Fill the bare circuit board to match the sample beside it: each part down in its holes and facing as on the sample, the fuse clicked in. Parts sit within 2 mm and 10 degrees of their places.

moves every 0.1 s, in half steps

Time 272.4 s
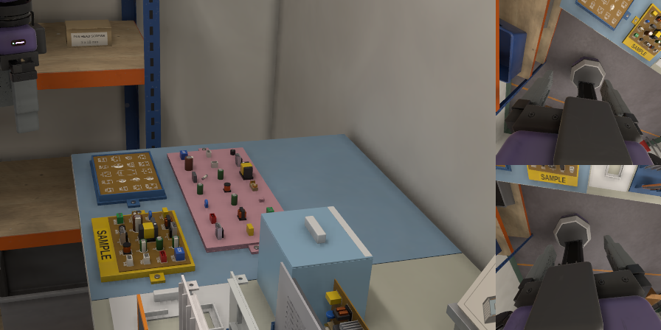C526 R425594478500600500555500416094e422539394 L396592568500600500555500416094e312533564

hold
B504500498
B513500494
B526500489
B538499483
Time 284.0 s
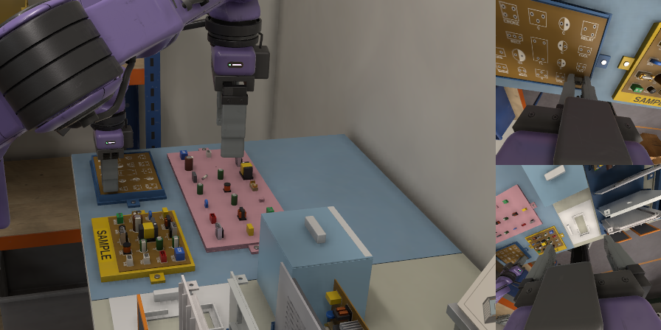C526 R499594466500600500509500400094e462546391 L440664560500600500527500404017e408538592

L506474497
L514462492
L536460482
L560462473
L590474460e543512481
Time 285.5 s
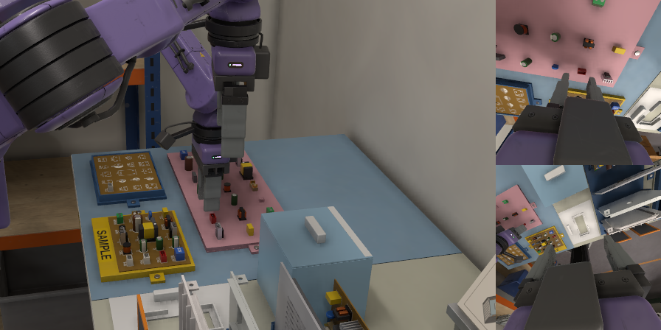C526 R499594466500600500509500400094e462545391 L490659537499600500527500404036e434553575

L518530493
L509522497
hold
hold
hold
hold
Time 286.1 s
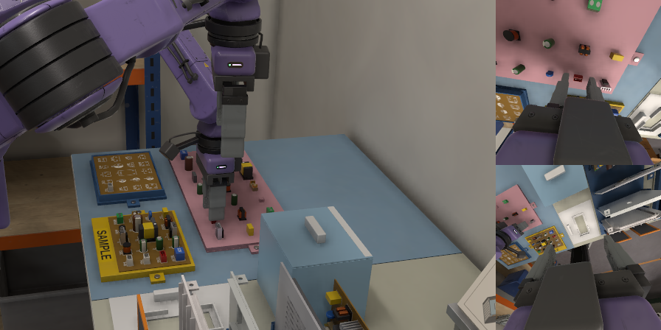C526 R499594466500600500509500400094e462546391 L492663536500600500527500404036e437556573

L499508501
L499516501
L499520501
L499520501
L500514500
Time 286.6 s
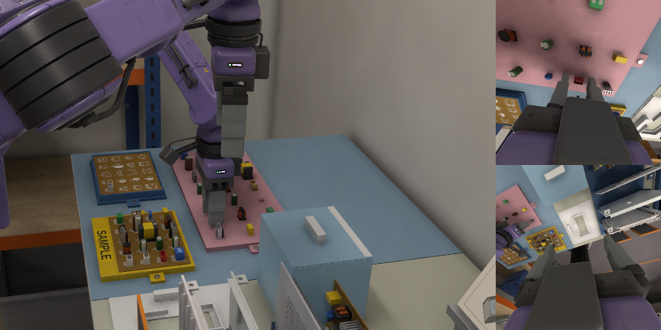C526 R499594466500600500509500400094e462546391 L492666537500600500527500404036e437558573

L499508499500500500475
hold
hold
hold
L500498500
L500488500500500500493
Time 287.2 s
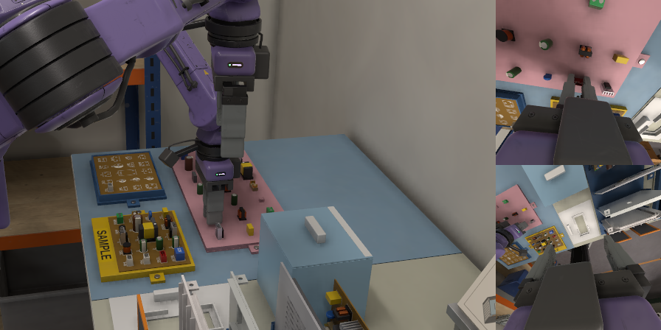C526 R499594466500600500509500400094e462546391 L492666536500600500527500404017e438558573

L499474501
L491456506
L480442514
L459442529e457452536
L436448546e444448552
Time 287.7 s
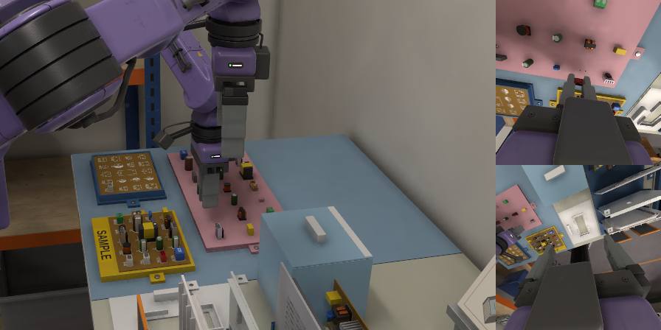C526 R499594466500600500509500400094e462546391 L488658539501600500527500404017e434552575

L409466567e430450565
L387482582e417450572
L373494593e407454576
L366500594e400462575
L376508584e409474567
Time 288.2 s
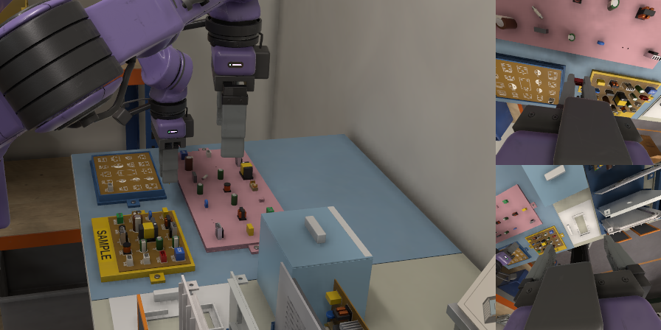C526 R499594466500600500509500400094e462546391 L467654555501600500527500404017e418543588

L391518572
L419532554
L444540537
L469542522
L483536511
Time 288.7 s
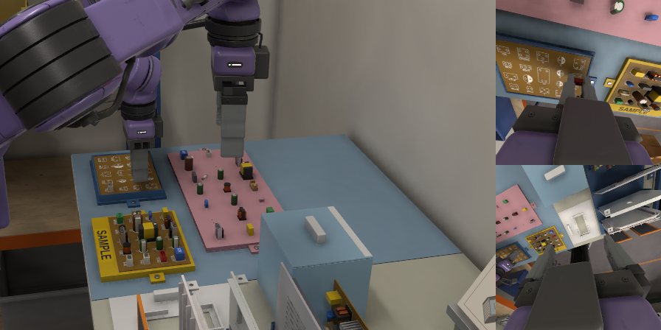C526 R499594466500600500509500400094e462546391 L454660564500600500527500404017e409542595

L494524506
hold
hold
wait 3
L500502500
L500506500
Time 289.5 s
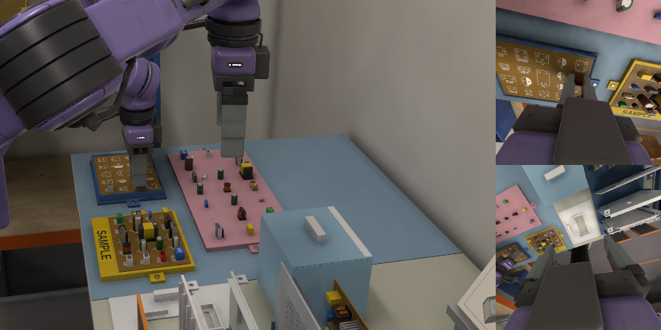C526 R499594466500600500509500400094e462546391 L453663564500600500527500404017e410543595

L500508500
L500510500
L499510499
hold
hold
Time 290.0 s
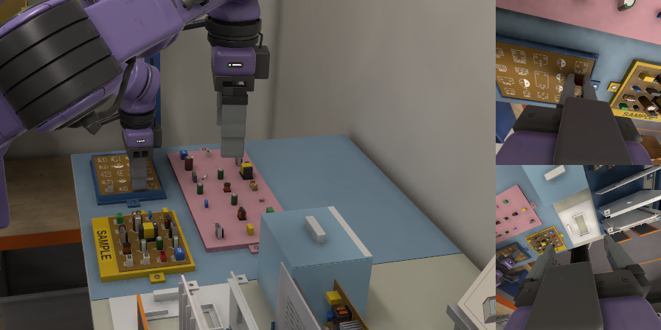C526 R499594466500600500509500400094e462546391 L453665564500600500527500404017e412543595

hold
L500502500500500500510
L500502500500500500504
hold
L500492500
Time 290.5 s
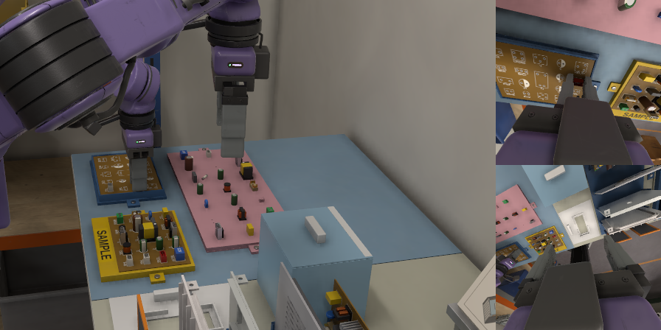C526 R499594466500600500509500400094e462546391 L453665564500600500527500404021e412543595

L501482501e486498508
L513468502
L532458505
L571458510
L607464513e528522498
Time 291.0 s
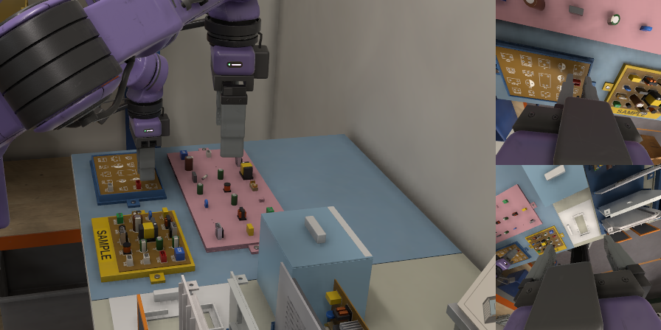C526 R498594466500600500509500400094e462546391 L459659565500600500527500404021e410543596

L641476516e555542491
L662486518499502501522e574558481
L675494520e587570472
L678500520e591578462
L671506518e591586453
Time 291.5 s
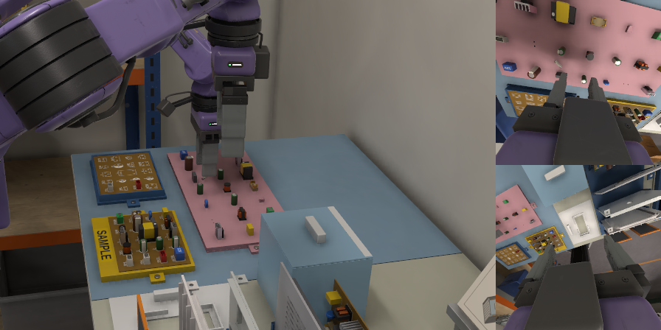C526 R499594466500600500509500400094e462546391 L490656569499600500527500404043e423553592

L655514516e584590449
L624524513
L590530510
L552532505
L527526502
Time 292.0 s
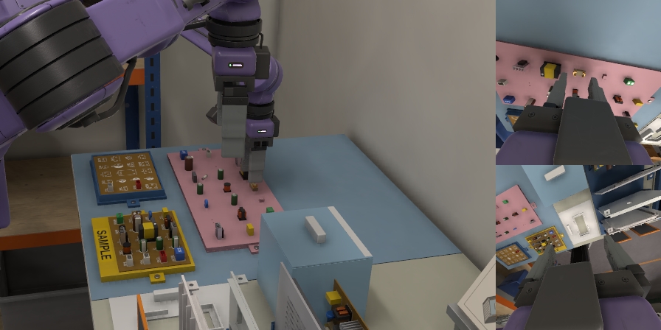C526 R499594466500600500509500400094e462545391 L510661571499600500526500404043e436568584

L510518502
L504510501
hold
hold
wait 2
Le502494493
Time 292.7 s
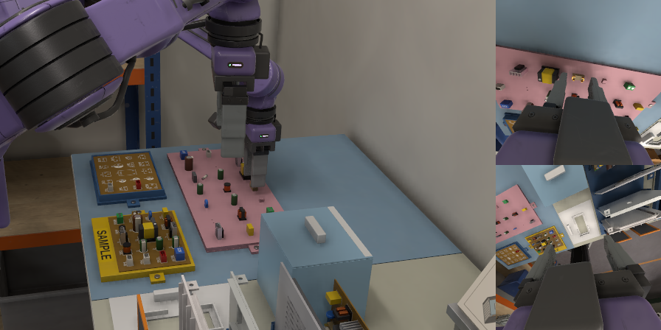C526 R499594466500600500509500400094e462545391 L511663571500600500526500404043e437570583

Le506478475
Le512468458
Le514462445
Le515464438
Le515468432
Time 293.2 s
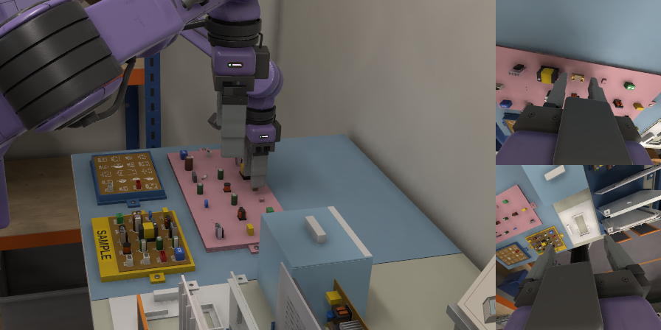C526 R499594466500600500509500400094e462546391 L511663571500600500526500404043e439565575

Le514474434
Le512480435
hold
hold
hold
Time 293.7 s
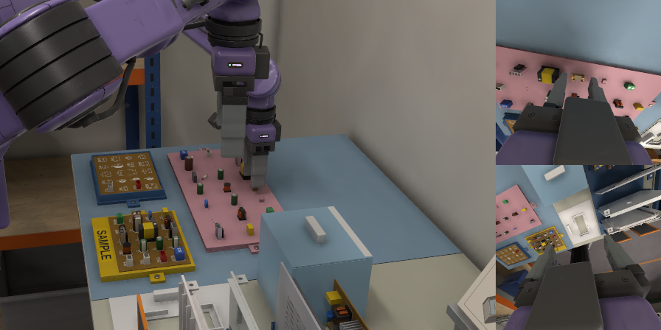C526 R499594466500600500509500400094e462546391 L511663571500600500526500404043e441562565

hold
hold
hold
L500508500
L500518500500498500500
L499524501
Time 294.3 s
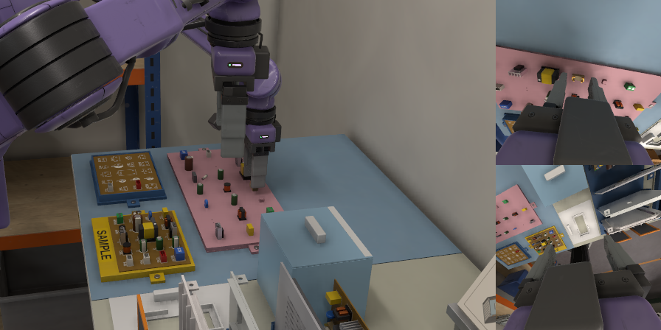C526 R499594466500600500509500400094e462546391 L511664571500600500527500404043e442562565

L499522501
L500516500
L500510500500500500475
hold
hold
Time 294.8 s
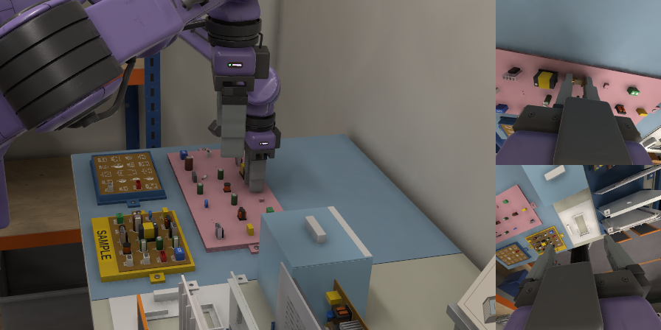C526 R499594466500600500509500400094e462546391 L511667571500600500527500404024e442564565

hold
L500498500
L500488500500500500492
L497474500
L489454503
L474442508
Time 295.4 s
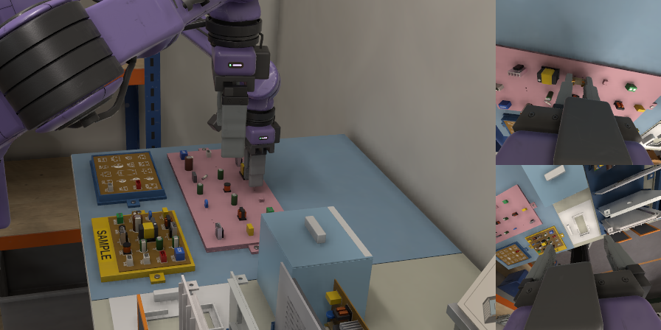C526 R499594466500600500509500400094e462546391 L511663571500600500527500404024e441562565

L447440518
L420448527500500500500
L386466538
L359482547
L339492553
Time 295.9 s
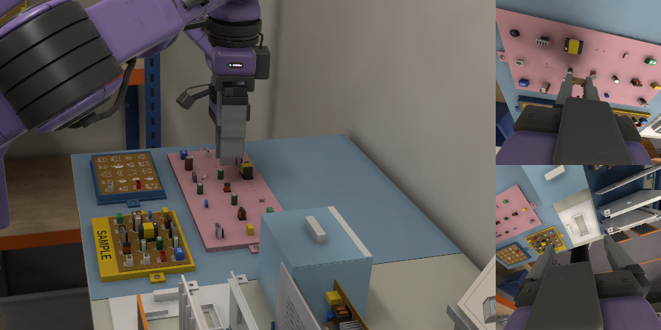C526 R499594466500600500509500400094e462546391 L493655577501600500527500404024e432545568

L329498557
L327500557
L325500555
L325500555
L329502554
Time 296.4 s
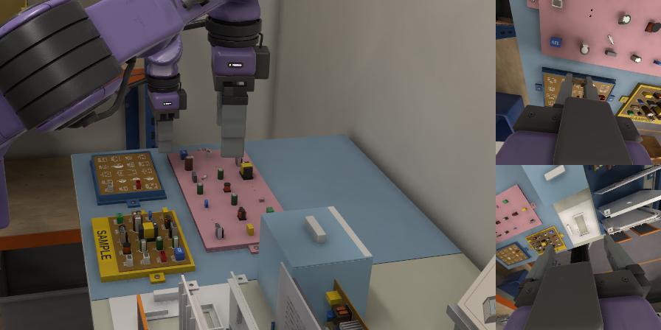C526 R499594466500600500509500400094e462546391 L461654588501600500527500404024e415531575

L345510547
L366520540
L399532531
L430540523
L460542514
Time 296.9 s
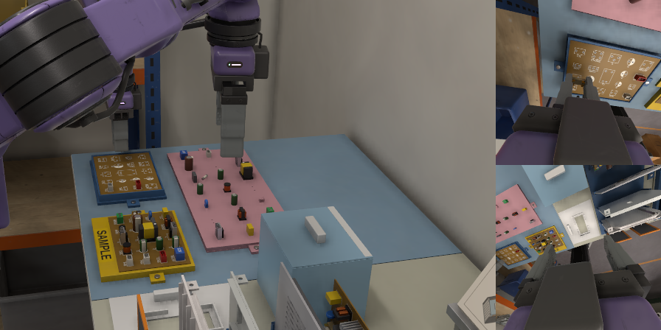C526 R498594466500600500509500400094e462546391 L439659595500600500527500404024e405528581

L480536505
L491524503
hold
hold
hold
hold
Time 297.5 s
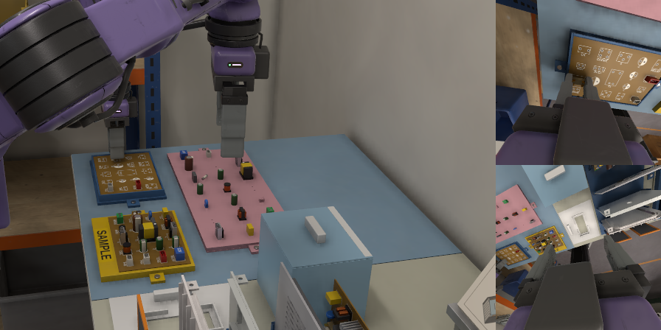C526 R499594466500600500509500400094e462546391 L437663596500600500527500404024e408530583

hold
L500502500
L500506500
L500508500
L500510500
L500510500
hold
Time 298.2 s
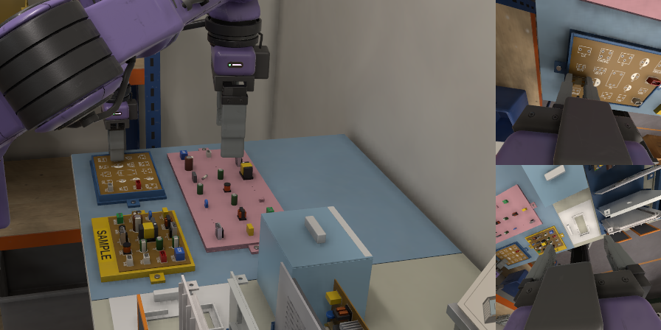C526 R499594466500600500509500400094e462546391 L437664596500600500527500404024e409531583

hold
hold
L499502501500500500510
L499502501500500500504
hold
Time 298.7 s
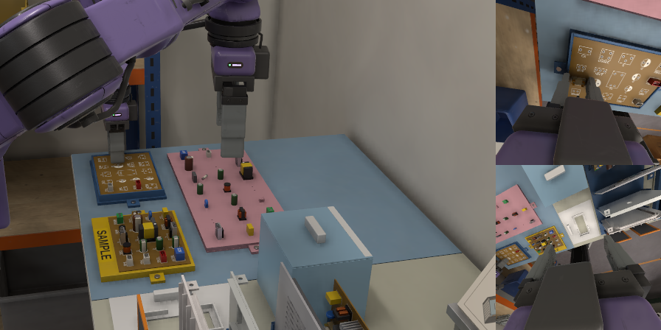C526 R499594466500600500509500400094e462546391 L437665596500600500527500404028e409532583

hold
hold
L501492499
L503482500
L511468503
L525458506
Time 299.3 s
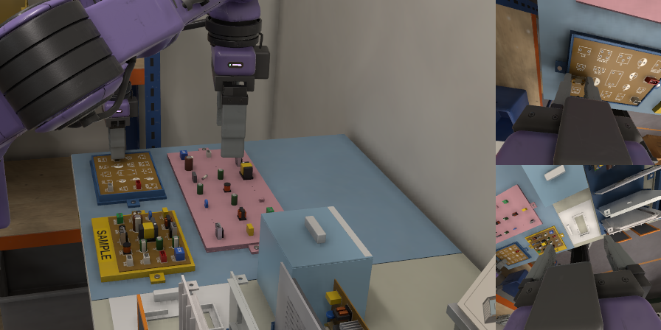C526 R499594466500600500509500400094e462546391 L438662596500600500527500404028e408530583

L554458512
L583462520
L618476530
L644486536500500500503
L662494541
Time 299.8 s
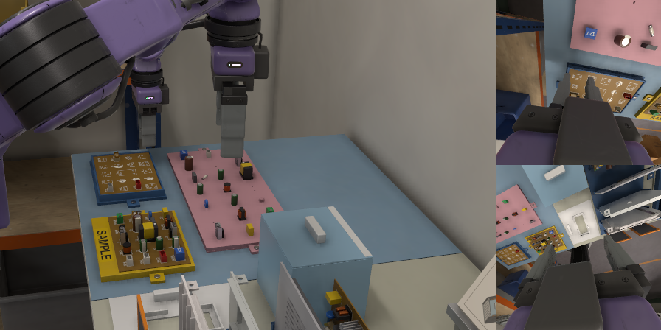C526 R499594466500600500509500400094e462546391 L457656601500600500527500404031e410532583

L672498542
L675500542
L672502539
L655508536
L634516532
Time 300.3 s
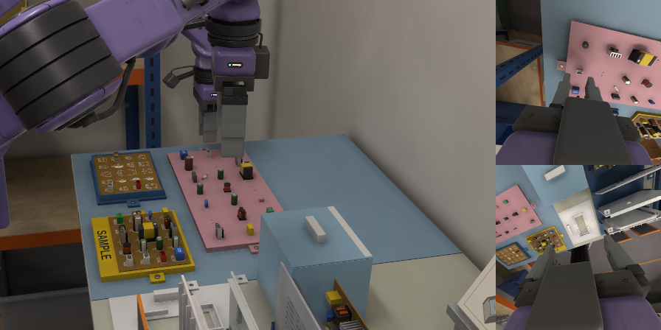C526 R499594466500600500509500400094e462546391 L488657609499600500527500404031e425548585

L601526524
L570534518
L541536510
L521532505
hold
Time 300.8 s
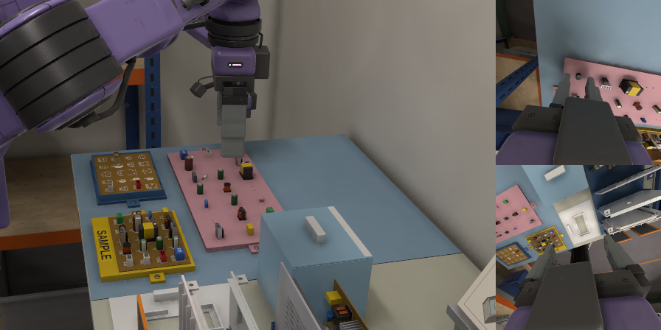C526 R499594466500600500509500400094e462546391 L500663611500600500527500404031e433563585

L503510500
hold
hold
hold
L499508501
L499514501
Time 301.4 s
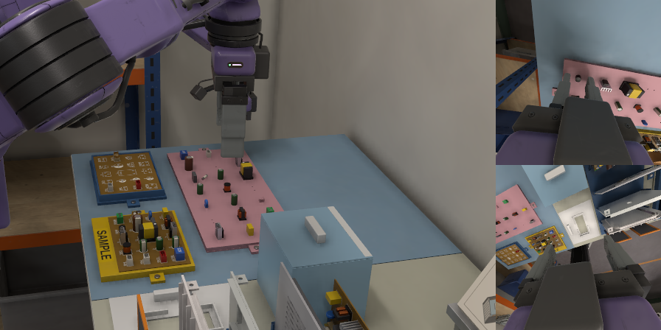C526 R499594466500600500509500400094e462546391 L500664611500600500527500404031e434564585

L499520501
L500518500
hold
L500508500500500500477
hold
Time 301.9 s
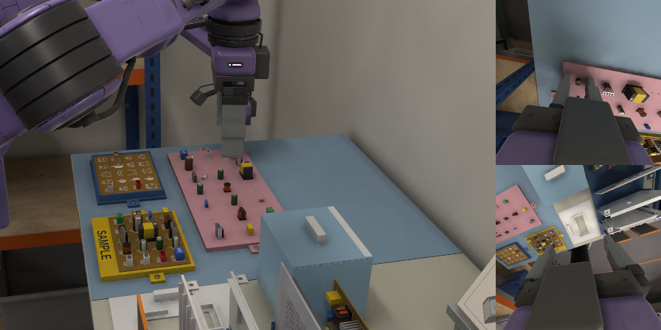C526 R499594466500600500509500400094e462546391 L500667612500600500527500404031e434566585

hold
hold
hold
hold
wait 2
L500496500500500500496
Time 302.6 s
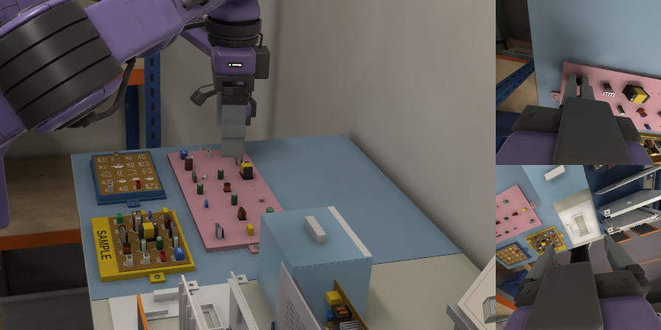C526 R499594466500600500509500400094e462546391 L500667612500600500527500404011e434566585

L499486499
L497474497500500500504
L486456494
L469442488
L435440476
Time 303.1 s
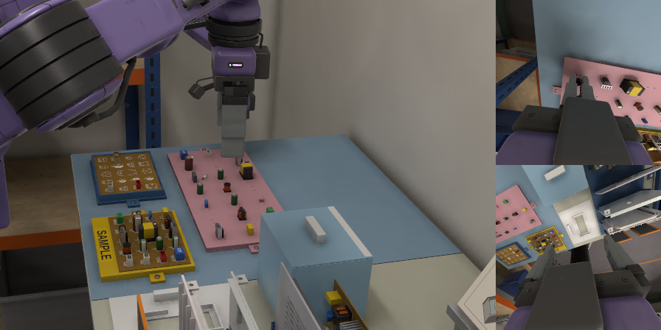C526 R499594466500600500509500400094e462546391 L498662611500600500527500404011e433561585

L402448462
L368464450e424384496
L344480440e417390492
L331492435e414400486
L326498432e417412478
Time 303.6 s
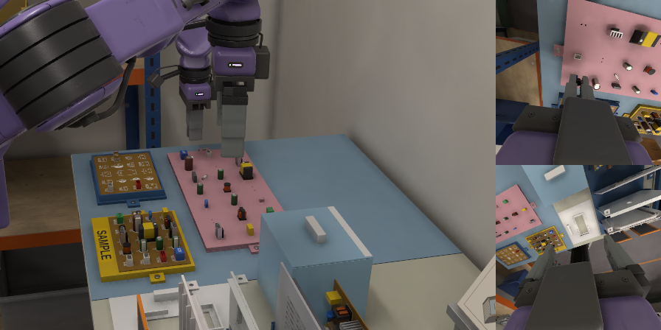C526 R499594466500600500509500400094e462546391 L476655602501600501527501404011e419540583

L326500432497502503500e420420472
L326502432e425430469
L334508435e437444469
L350518440e454460472
L382530453e480480483
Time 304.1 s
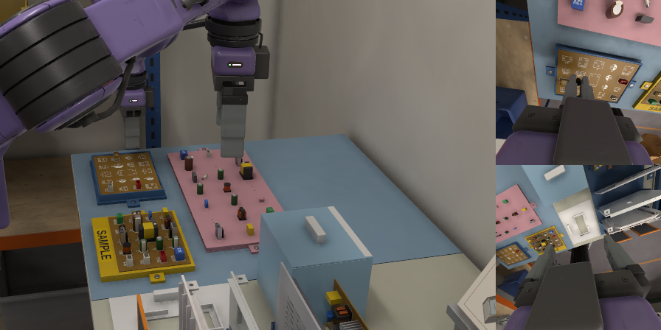C526 R499594466500600500509500400094e462546391 L444655590501600500527500404011e406527578

L414540466e504498493
L449542482
L475536491
L489524497
L496512499
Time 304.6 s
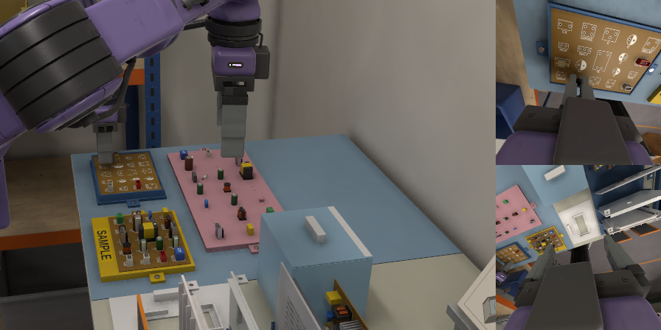C526 R499594466500600500509500400094e462546391 L433662586500600499526500404011e408528577

hold
hold
hold
L500502500
hold
L500506500
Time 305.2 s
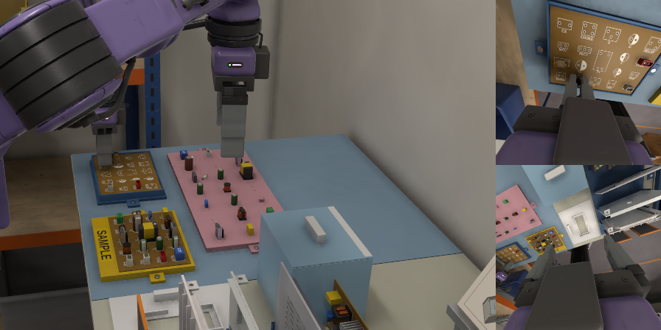C526 R499594466500600500509500400094e462546391 L433663586500600500527500404011e409528577

L500508500
L500510500
L501510501
hold
L500504500
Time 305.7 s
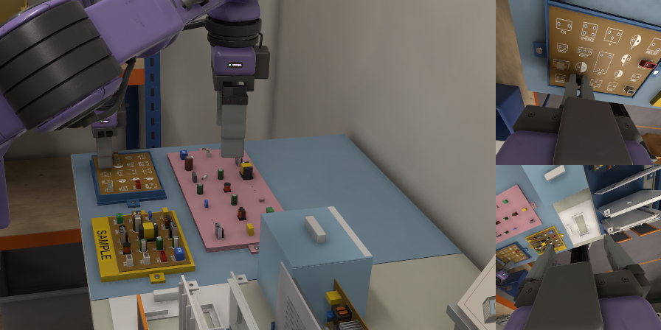C526 R499594466500600500509500400094e462546391 L433665586500600500527500404011e410529578

hold
hold
hold
hold
L500500500500500500510
L500500500500500500505
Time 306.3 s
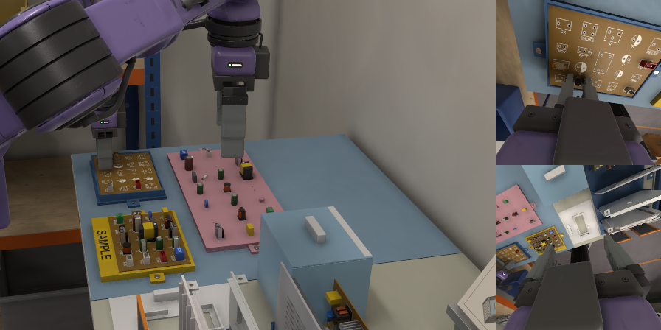C526 R499594466500600500509500400094e462546391 L433665586500600500527500404021e410529578

hold
hold
L500496500
L500486500
L504474499
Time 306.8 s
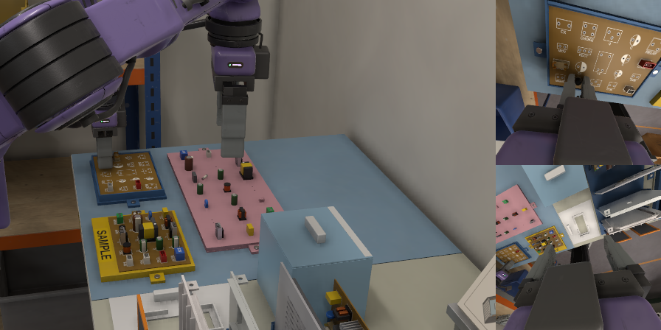C526 R499594466500600500509500400094e462546391 L433664586500600500526500404016e410529578

L516462496
L537458492
L564460488
L598470483
L629482478
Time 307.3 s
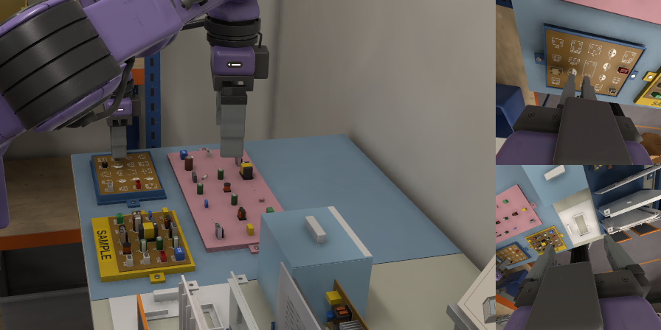C526 R498594466500600500509500400094e462546391 L443657584500600500527500404016e407526574

L650492474500500500522
L663498470
L657502470
L642508471
L613516476
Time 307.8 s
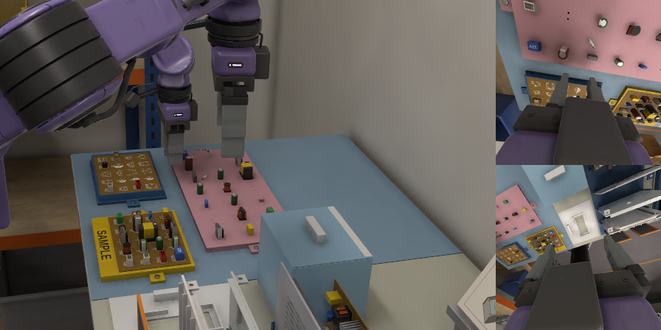C526 R499594466500600500509500400094e462546391 L472657579499600500527500404038e421534571

L581524483
L551526489
L528526495
L513518499
hold
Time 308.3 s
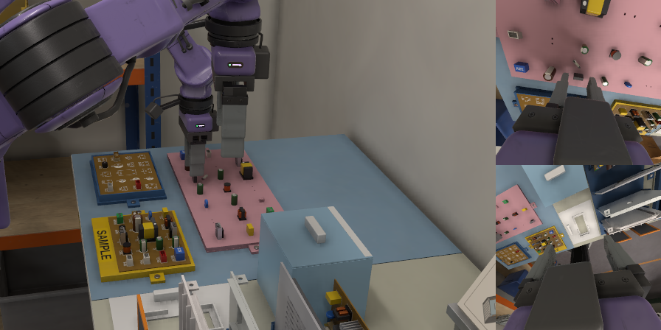C526 R499594466500600500509500400094e462546391 L480661577500600500527500404038e428541569

hold
L500502500
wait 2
L500510500
L499518501
L499522501
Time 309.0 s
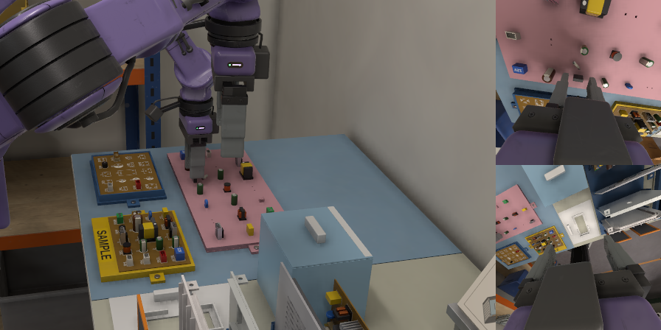C526 R499594466500600500509500400094e462546391 L481663577500600500527500404038e429542570

L499520501
L500514500
L500510500500500500476
L500504500
hold
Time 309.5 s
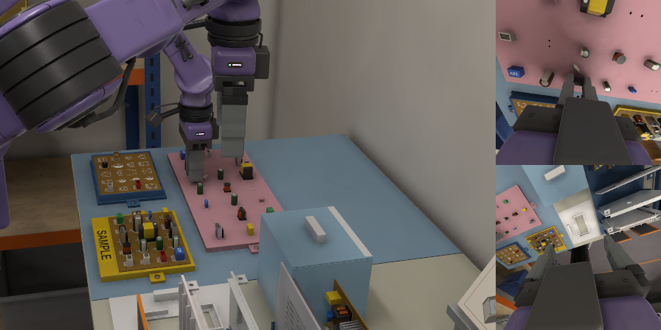C526 R499594466500600500509500400094e462546391 L481666577500600500527500404019e430544570

hold
L500498500
L500488500500500500492
L497476500
L489456503
L474442508
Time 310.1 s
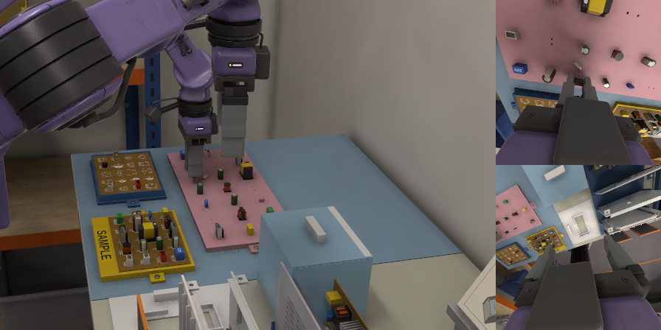C526 R499594466500600500509500400094e462546391 L480662577500600500527500404019e429542570

L449440519
L420448530
L389466541
L368484548
L365502548
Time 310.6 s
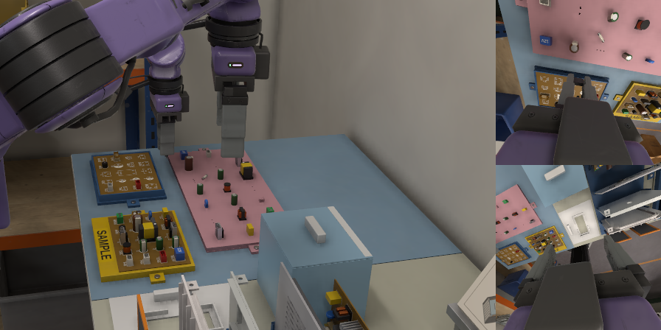C526 R499594466500600500509500400094e462546391 L463654584501600500527500404019e417531572

L376516542
L403530533
L432540522
L460542514
L479536507
